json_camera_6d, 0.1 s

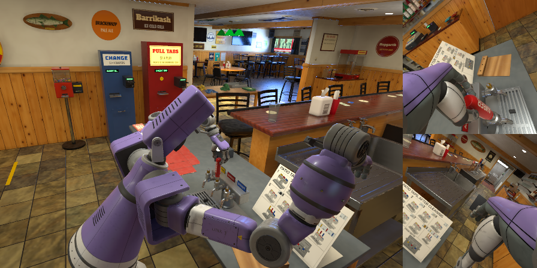R 411 137 667, 11 85 52, 79 -39 47, 96, tips 15 -12 123, 21 106 124, 4 106 125, -12 107 122. L 92 139 1197, -5 92 38, -78 -28 56, 22, tips 14 -26 124, 23 -63 125, 5 -62 125, -10 -42 56. Base. Camera 881, 4 -93 -38
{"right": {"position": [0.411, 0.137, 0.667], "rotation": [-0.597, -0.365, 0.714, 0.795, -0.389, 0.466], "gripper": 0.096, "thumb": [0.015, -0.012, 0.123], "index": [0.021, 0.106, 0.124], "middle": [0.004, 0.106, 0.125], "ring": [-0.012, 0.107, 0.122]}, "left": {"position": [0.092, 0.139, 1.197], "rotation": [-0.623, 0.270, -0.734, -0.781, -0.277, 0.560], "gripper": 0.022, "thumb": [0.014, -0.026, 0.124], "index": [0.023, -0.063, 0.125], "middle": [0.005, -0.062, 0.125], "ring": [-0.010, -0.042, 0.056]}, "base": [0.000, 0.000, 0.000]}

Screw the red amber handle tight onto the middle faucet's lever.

{"right": {"position": [0.411, 0.137, 0.666], "rotation": [-0.597, -0.365, 0.714, 0.795, -0.389, 0.466], "gripper": 0.096, "thumb": [0.015, -0.012, 0.123], "index": [0.021, 0.106, 0.124], "middle": [0.004, 0.106, 0.125], "ring": [-0.012, 0.107, 0.122]}, "left": {"position": [0.091, 0.141, 1.194], "rotation": [-0.930, 0.091, -0.357, -0.364, -0.376, 0.852], "gripper": 0.007, "thumb": [0.017, -0.047, 0.117], "index": [0.022, -0.053, 0.121], "middle": [0.006, -0.052, 0.120], "ring": [-0.010, -0.042, 0.056]}, "base": [0.000, 0.000, 0.000]}
